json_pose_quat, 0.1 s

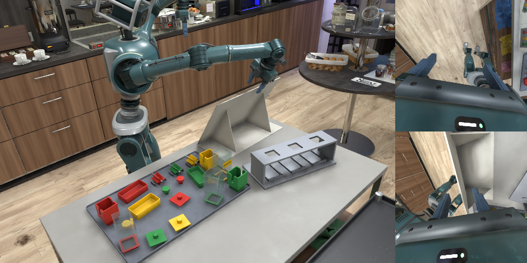R 569 -226 291, -29 40 -87, 50 -71 -50, 52. L 300 291 430, 0 0 -100, 0 -100 0, 110. Base. Camera 240 -1506 831, 4 86 -50, 99 -9 -6
{"right": {"position": [0.569, -0.226, 0.291], "rotation": [0.245, -0.920, -0.294, 0.079], "gripper": 0.052}, "left": {"position": [0.300, 0.291, 0.430], "rotation": [0.000, 1.000, 0.001, 0.000], "gripper": 0.110}, "base": [0.000, 0.000, 0.000]}

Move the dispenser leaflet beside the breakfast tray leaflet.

{"right": {"position": [0.567, -0.225, 0.287]}}
